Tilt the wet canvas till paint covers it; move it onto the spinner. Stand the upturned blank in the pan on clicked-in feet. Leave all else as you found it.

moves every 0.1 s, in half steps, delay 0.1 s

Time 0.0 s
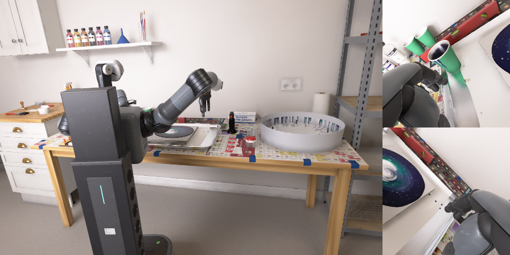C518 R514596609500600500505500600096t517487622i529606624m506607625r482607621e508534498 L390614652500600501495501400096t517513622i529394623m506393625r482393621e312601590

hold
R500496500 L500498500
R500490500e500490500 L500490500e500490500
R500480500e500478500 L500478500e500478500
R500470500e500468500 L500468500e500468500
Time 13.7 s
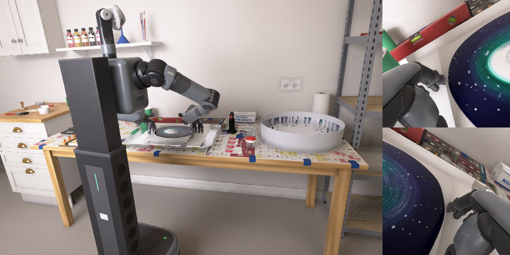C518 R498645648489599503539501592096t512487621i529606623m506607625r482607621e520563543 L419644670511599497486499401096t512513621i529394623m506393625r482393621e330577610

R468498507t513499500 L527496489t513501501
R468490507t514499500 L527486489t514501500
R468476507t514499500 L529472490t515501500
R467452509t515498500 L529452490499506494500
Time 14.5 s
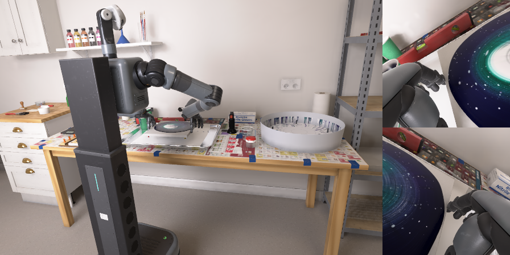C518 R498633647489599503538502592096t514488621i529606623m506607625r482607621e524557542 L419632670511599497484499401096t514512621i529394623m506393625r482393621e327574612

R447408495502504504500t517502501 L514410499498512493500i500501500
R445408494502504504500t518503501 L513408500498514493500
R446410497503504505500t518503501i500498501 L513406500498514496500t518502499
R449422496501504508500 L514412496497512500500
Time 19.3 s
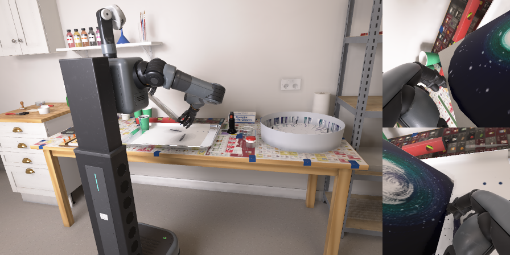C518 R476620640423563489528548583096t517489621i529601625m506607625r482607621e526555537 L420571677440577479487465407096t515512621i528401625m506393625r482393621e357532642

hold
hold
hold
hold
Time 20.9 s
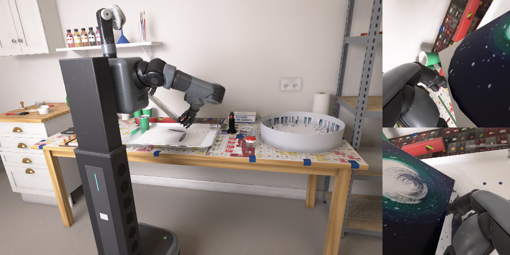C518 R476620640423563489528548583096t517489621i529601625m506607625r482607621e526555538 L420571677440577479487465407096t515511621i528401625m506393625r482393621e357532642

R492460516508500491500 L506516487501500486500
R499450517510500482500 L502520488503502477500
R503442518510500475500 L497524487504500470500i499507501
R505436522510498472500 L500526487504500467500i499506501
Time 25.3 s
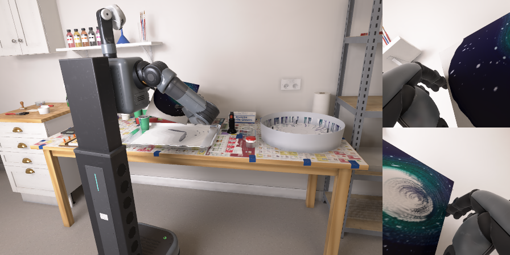C518 R501594653502555583544425549096t517489621i528597626m506607625r482607621e515573518 L424576678523561576476579443096t515511621i528403626m506393625r482393621e318561617

hold
hold
hold
hold
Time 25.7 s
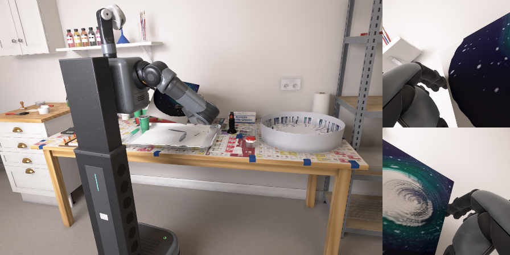C518 R501594653502555583544425549096t517489621i528597626m506607625r482607621e515573518 L424576678523561576476579443096t515511621i528403626m506393625r482393621e318561617

hold
Li500504501
hold
hold
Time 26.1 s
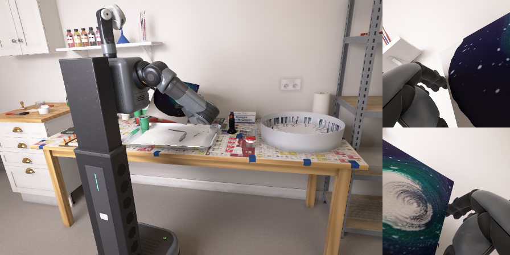C518 R501594653502555583544425549096t517489621i528597626m506607625r482607621e515573518 L424576678523561576476579443096t515511621i528403626m506393625r482393621e318561617

hold
Li500503501
hold
Li500502500
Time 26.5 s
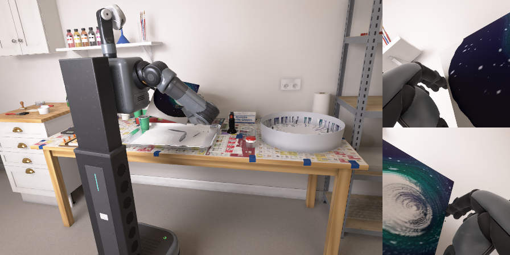C518 R501594653502556583544425549096t517489621i528597626m506607625r482607621e515573518 L424576678523561576476579443096t515511621i528403626m506393625r482393621e318561617

Li500500499
Li500499499
Li500502501
hold
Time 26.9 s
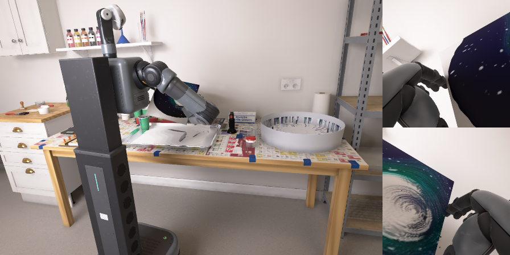C518 R501594653502555583544425549096t517489621i528597626m506607625r482607621e515573518 L424576678523561576476579443096t515511621i528402625m506393625r482393621e318561617

hold
Li500501500
Li500500499
Li500499499
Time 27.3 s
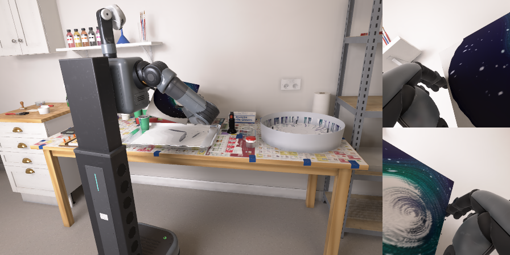C518 R501594653502555583544425549096t517489621i528597626m506607625r482607621e515573518 L424576678523561576476579443096t515511621i528402626m506393625r482393621e318561617

Li500501500
hold
Li500502501
Li500502501
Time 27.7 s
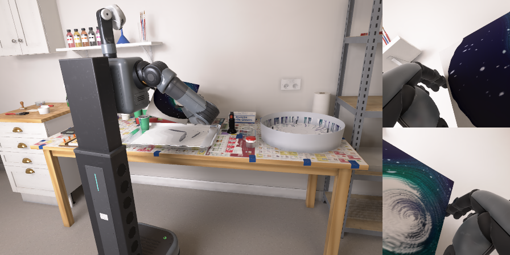C518 R501594653502555583544425549096t517489621i528597626m506607625r482607621e515573518 L424576678523561575476579443096t515511621i528402625m506393625r482393621e318561617

Li500503501
Li500501500
Li500500499
hold
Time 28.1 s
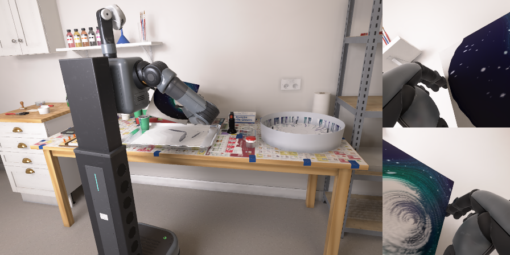C518 R501594653502555583544425549096t517489621i528597626m506607625r482607621e515573518 L424576678523561576476579443096t515511621i528402626m506393625r482393621e318561617

Li500502501
hold
Li500503501
Li500501500
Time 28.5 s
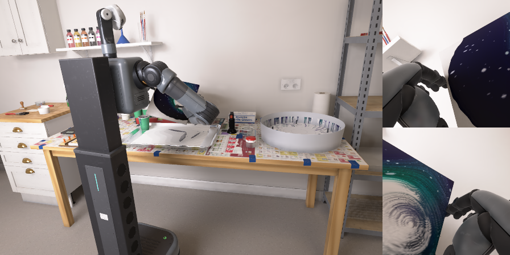C518 R501594653502555583544425549096t517489621i528597626m506607625r482607621e515573518 L424576678523561575476579443096t515511621i528402626m506393625r482393621e318561617

Li500500499
Li500501500
Li500502501
hold
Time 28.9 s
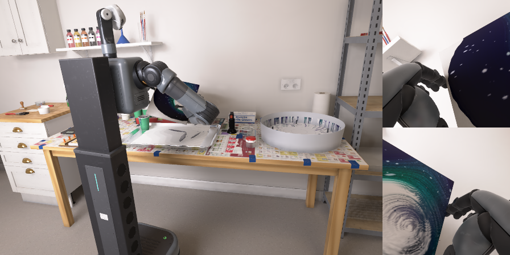C518 R501594653502555583544425549096t517489621i528597626m506607625r482607621e515573518 L424576678523561575476579443096t515511621i528402625m506393625r482393621e318561617

Li500503501
Li500500499
Li500499499
hold
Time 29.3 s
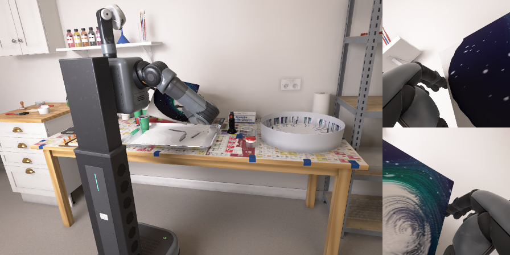C518 R501594653502555583544425549096t517489621i528597626m506607625r482607621e515573518 L424576678523561576476579443096t515511621i528402626m506393625r482393621e318561617

hold
hold
Li500501500
hold
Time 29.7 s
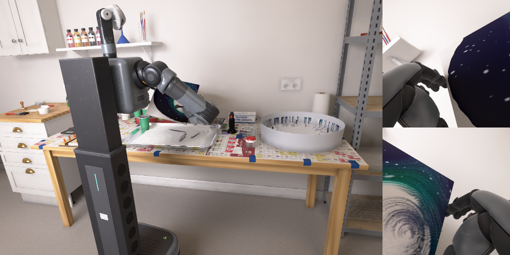C518 R501594653502555583544425549096t517489621i528597626m506607625r482607621e515573518 L424576678523561575476579443096t515511621i528401625m506393625r482393621e318561617

Li500502501
hold
Li500503501
hold
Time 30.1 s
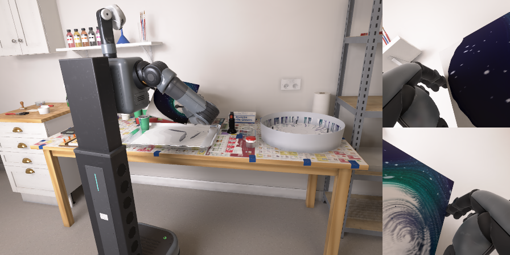C518 R501594653502555583544425549096t517489621i528597626m506607625r482607621e515573518 L424576678523561575476579443096t515511621i528402625m506393625r482393621e318561617

hold
hold
hold
hold
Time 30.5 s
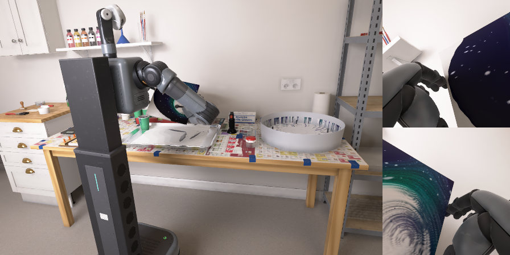C518 R501594653502555583544425549096t517489621i528597626m506607625r482607621e515573518 L424576678523561576476579443096t515511621i528402626m506393625r482393621e318561617

hold
hold
hold
hold
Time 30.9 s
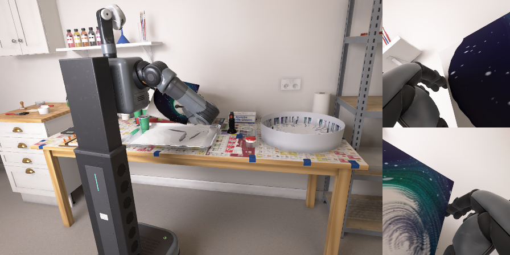C518 R501594653502555583544425549096t517489621i528597626m506607625r482607621e515573518 L424576678523561576476579443096t515511621i528402626m506393625r482393621e318561617

hold
hold
hold
hold
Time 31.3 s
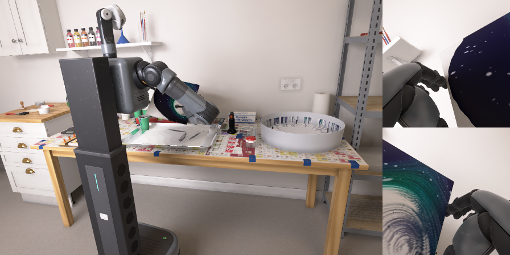C518 R501594653502555583544425549096t517489621i528597626m506607625r482607621e515573518 L424576678523561576476579443096t515511621i528402626m506393625r482393621e318561617

R475490502496496505500 L517498488494502495500
R474488500491496505500 L517500488488502495500
R475486495484496507500 L519502487478500498500
R476484491475496508500 L521504487470500499500
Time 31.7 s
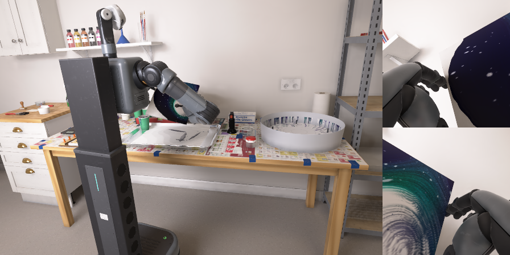C518 R501594652501559581544427552096t517489621i528597626m506607625r482607621e516572517 L424577678523564573476577441096t515511621i528402626m506393625r482393621e318561617

R476480488470496509500 L523504488467502499500
R476480488470496509500 L523506488466502500500
R476480488467496509500 L521508487463502501500
R478480489467496509500 L521508484464500499500
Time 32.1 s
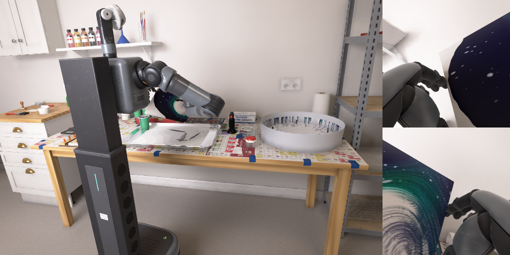C518 R501593649499575566546442567096t517489621i528596626m506607625r482607621e522563517 L425579677520579557474561425096t515511621i528402625m506393625r482393621e319560619

R478478492468496507500 L521508484464500499500
R478480492467496509500 L523508485463502501500
R477480494468496510500 L522508482463502501500
R477480494468496510500 L522510479464500499500
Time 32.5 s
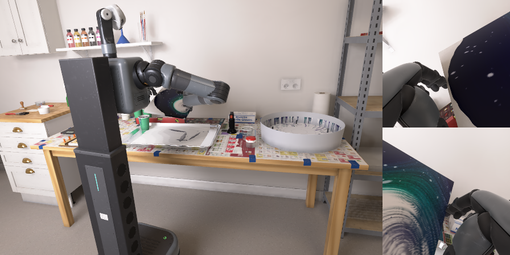C518 R502591645495589544547463580096t517489621i528596626m506607625r482607621e529548521 L426582676517592535472538412096t516511621i528402625m506393625r482393621e322558622

R477478494467496509500 L522508479466500500500t517499500
R477478497468496507500 L522506482465502502500
R476480498472498505500 L522510482466502498500
R477476499475498502500 L522516479469500493500
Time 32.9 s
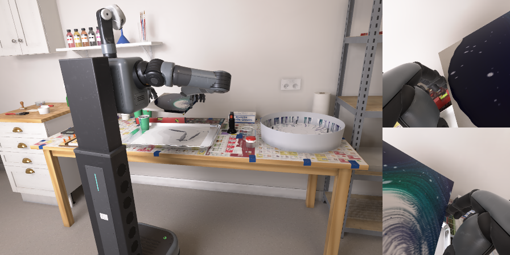C518 R502589642492598520547486587096t518489621i528596626m506607625r482607621e532539527 L426585674514599510472514405096t516511621i528402625m506393625r482393621e325557625

R475466502481498492500 L524520481477500484500
R472456505487498481500 L527524486485502474500
R468452507492498475500 L529532487490500465500
R465452508496498471500 L533534488493500461500
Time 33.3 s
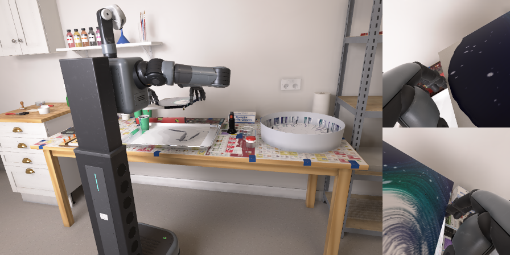C518 R503583641500600504547496588096t518489621i528596626m506607625r482607621e532534534 L428591673522597494471500404096t516510621i528402625m506393625r482393621e325559623

R464454509497498469500 L537530487493500461500
R461456509497498469500 L540526486493500461500
R460460511497496469500 L544526484493498458500
R460464511497496469500 L547524484493498458500i500504501
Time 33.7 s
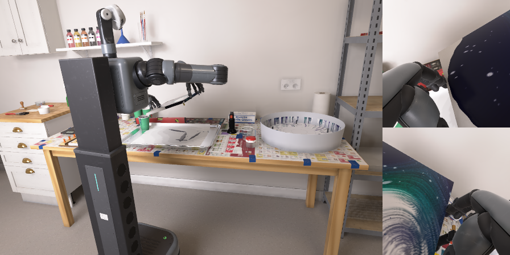C518 R502572642525597500546488588096t517489621i528596626m506607625r482607621e531533544 L431600673544589490471503404096t516510621i528401625m506393625r482393621e321567615

R458470510496498471500 L550518487495500459500
R455472510496498471500 L551514485493500461500
R453472510496498468500 L554512485492500460500
R453476510496498468500 L558508486493500458500
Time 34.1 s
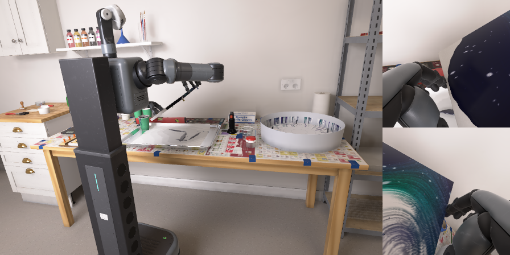C518 R499563643548588497541480589096t517489621i528596626m506607625r482607621e527531555 L437609673566574487473507404096t516510621i528402625m506393625r482393621e323576606

R453482510497498469500 L557504487495500459500
R454488509497498472500i500496501 L554498488495500462500
R462496508497498479500 L547488487496500471500
R474504507497498487500 L539480488497500479500
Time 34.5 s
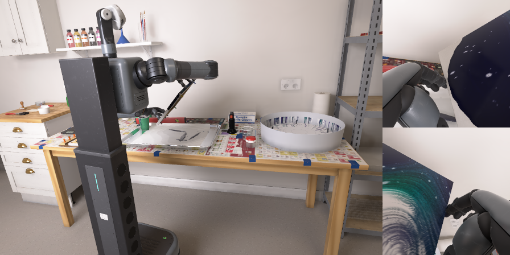C518 R493555644568573495535473590096t517489621i528596626m506607625r482607621e521528567 L445616672582555484475510404096t516510621i528402625m506393625r482393621e329584600

L530474491499500486500
R483512499501500498500
Ri500497500 Li500503500
hold
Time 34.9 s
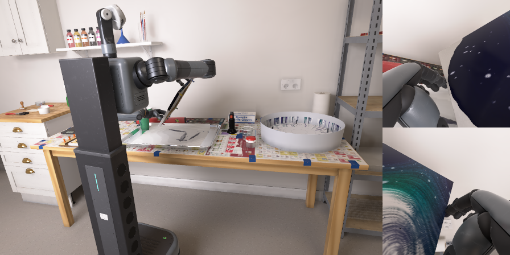C518 R491553645573568494533472590096t517489621i528596626m506607625r482607621e519528570 L447617671586549484476510403096t516510621i528402626m506393625r482393621e332585599

R490518502i500498500
R490518502 Li500503501
L522468492i500504501
Li500505501
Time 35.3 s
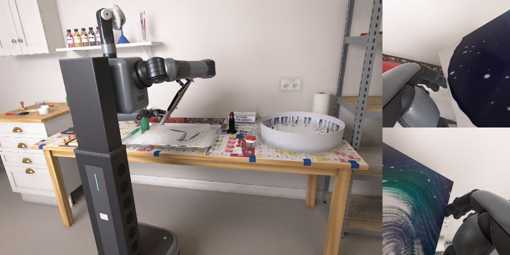C518 R491553645573568494533472590096t517489621i528596626m506607625r482607621e519528570 L447617671586549484476510403096t516510621i528401625m506393625r482393621e332585599

Ri500497501
hold
Ri500496501 Li499506501
hold
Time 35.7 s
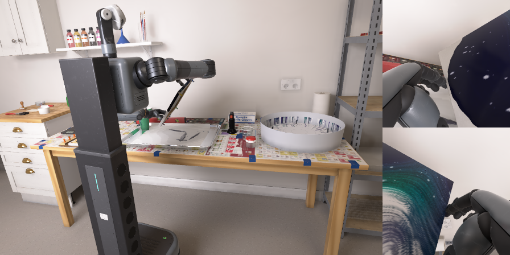C518 R491553645573568494533472590096t517490621i528596626m506607625r482607621e519528570 L447617671586549484476510403096t516510621i528402625m506393625r482393621e332586599

hold
Ri500497500 Li499506502
Li499507502
Ri500498500
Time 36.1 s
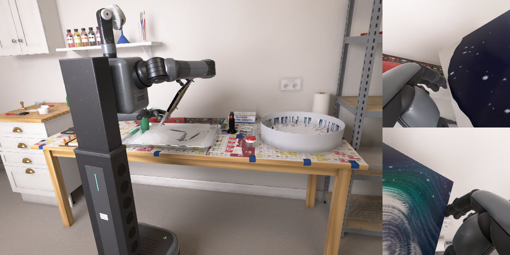C518 R491553645573568494533472590096t517490621i528596626m506607625r482607621e519528570 L448617671586549484476510403096t516510621i528402625m506393625r482393621e332586599

hold
Ri500497501 Li499506501
Li499505501
hold
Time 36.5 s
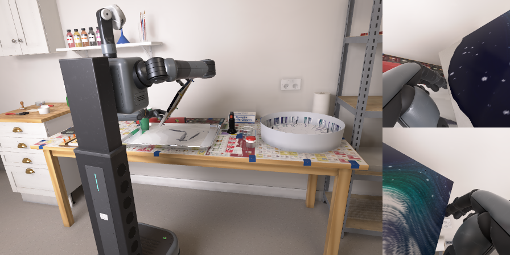C518 R491553645573568494534472590096t517490621i528596625m506607625r482607621e519528570 L448617671586549485477510403096t516511621i528403626m506393625r482393621e332586599

Ri500497501
Li500504500
Li500503500
Li500504501
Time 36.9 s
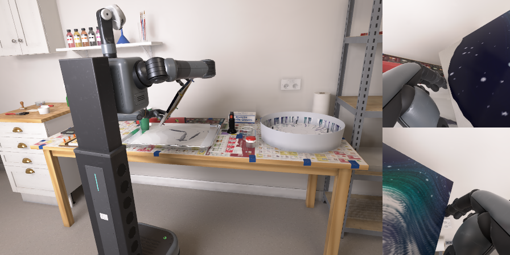C518 R491553645573568494533472590096t517490621i528596626m506607625r482607621e519528570 L448617671586549484476510403096t516511621i528402626m506393625r482393621e332586599

Ri500498500 Li499505501
Ri500499500 Li499506502
Li500505501
Ri500500499 Li500504501
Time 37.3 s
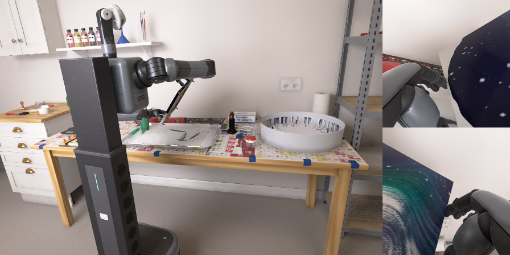C518 R491553645573568494533472590096t517490621i528597626m506607625r482607621e519528570 L448617671586549484476510403096t516510621i528402626m506393625r482393621e332586599

Ri500500499 Li500502500
Li500501500
Ri500499501
Ri500498501 Li500503501
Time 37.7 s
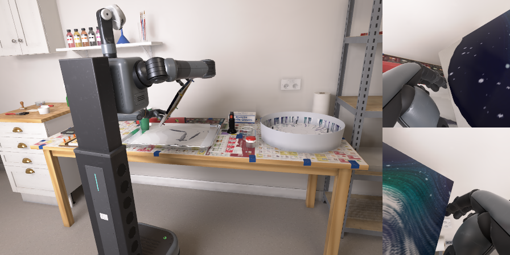C518 R491553645573568494534472590096t517490622i528597625m506607625r482607621e519528570 L448617671586549485476510403096t516510621i528401625m506393625r482393621e332586599

Ri500497501
hold
Li500501500
hold
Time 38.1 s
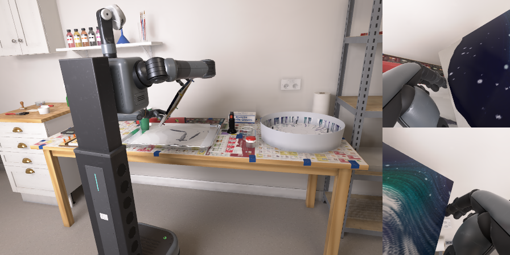C518 R491553645573568494534472590096t517490622i528597626m506607625r482607621e519528570 L448617671586549484476510403096t516510622i528401626m506393625r482393621e332586599

Ri500497501
hold
hold
hold
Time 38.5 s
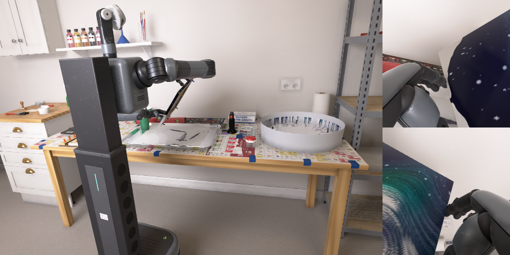C518 R491553645573568494533472590095t517490622i528597626m506607625r482607621e519528570 L448617671586549484476510403096t516510622i528401625m506393625r482393621e332586599

hold
Ri500498500
Ri500499500 Li500502500
hold
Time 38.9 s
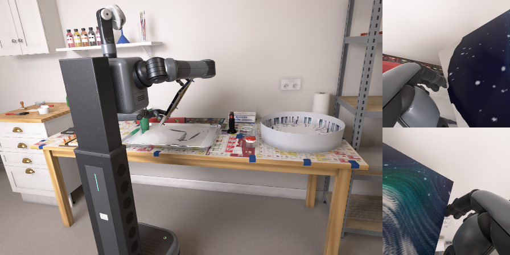C518 R491553645573568494533472590095t517490622i528597626m506607625r482607621e519528570 L448617671586549484476510403096t516510622i528401625m506393625r482393621e332586599

Li500503501
hold
Li500504501
Ri500499500 Li500502500
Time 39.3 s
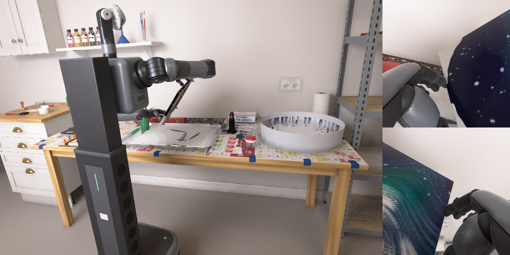C518 R491553645573568494533472590096t517490622i528597626m506607625r482607621e519528570 L448617671586549484476510403096t516510622i528401625m506393625r482393621e332586599

hold
Li500504501
hold
hold
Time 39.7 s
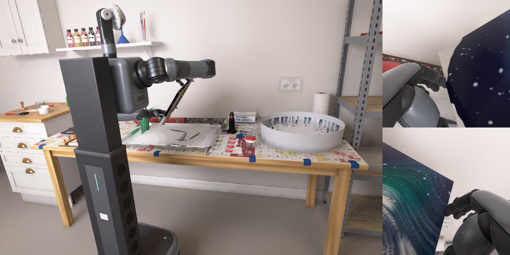C518 R491553645573568494533472590096t517490622i528597625m506607625r482607621e519528570 L448617671586549484476510403096t516510622i528401625m506393625r482393621e332586599

hold
Ri500498500
hold
Ri500498501
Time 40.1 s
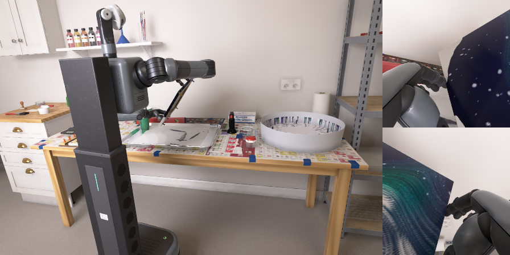C518 R491553645573568494534472590096t517490622i528597625m506607625r482607621e519528570 L448617671586549484476510403096t516510622i528401625m506393625r482393621e332586599

Ri500497501
hold
hold
hold
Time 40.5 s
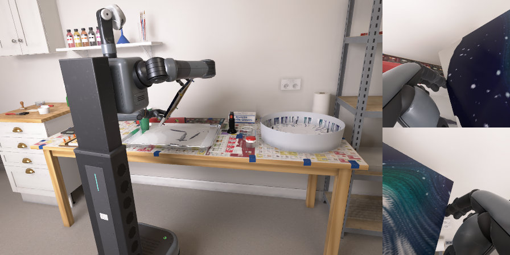C518 R491553645573568494533472590095t517490622i528597626m506607625r482607621e519528570 L448617671586549484476510403096t516510622i528401625m506393625r482393621e332586599

hold
hold
hold
hold
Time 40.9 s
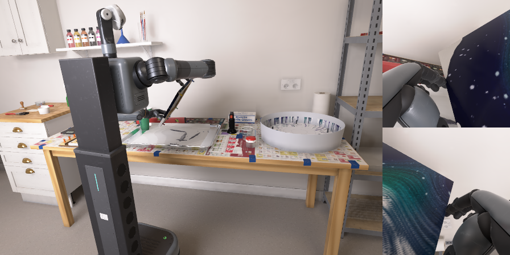C518 R491553645573568494533472590096t517490622i528597626m506607625r482607621e519528570 L448617671586549484476510403096t516510622i528401625m506393625r482393621e332586599

hold
hold
hold
Li500503501
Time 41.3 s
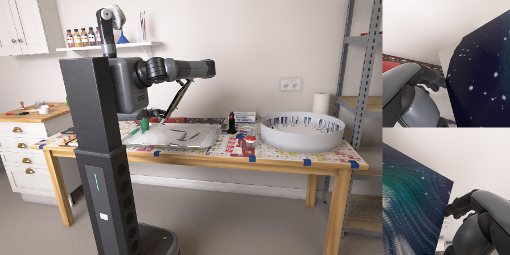C518 R491553645573568494533472590096t517490622i528597626m506607625r482607621e519528570 L448617671586549484476510403096t516510622i528401625m506393625r482393621e332586599

hold
Li500502500
Li500501500
hold
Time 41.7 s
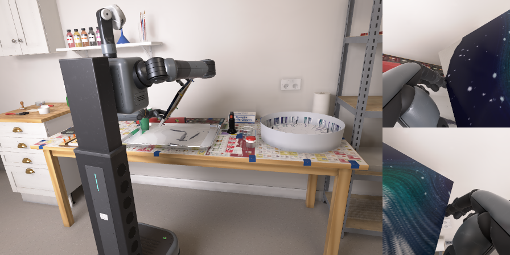C518 R491553645573568494534472590096t517490622i528597626m506607625r482607621e519528570 L448617671586549484476510403096t516510622i528401626m506393625r482393621e332586599

Ri500498500 Li500503501
hold
hold
Li500501500
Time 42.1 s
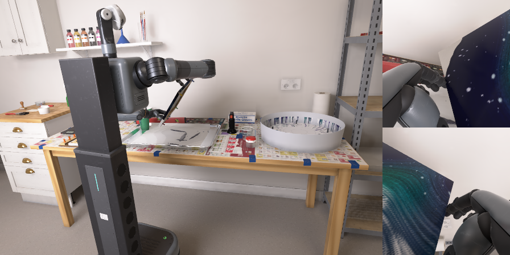C518 R491553645573568494533472590096t517490622i528597625m506607625r482607621e519528570 L448617671586549484476510403096t516510622i528401625m506393625r482393621e332586599

Ri500497501
hold
Ri500496501 Li500501500
hold
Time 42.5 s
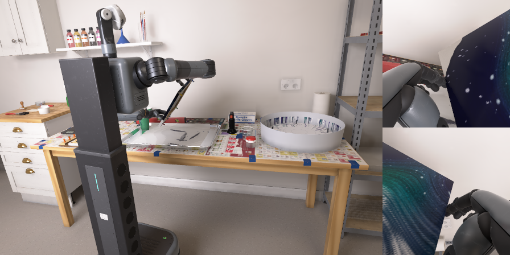C518 R491553645573568494534472590096t517490622i528597626m506607625r482607621e519528570 L448617671586549484476510403096t516510622i528401625m506393625r482393621e332586599

hold
hold
Li500502500
Ri500497501
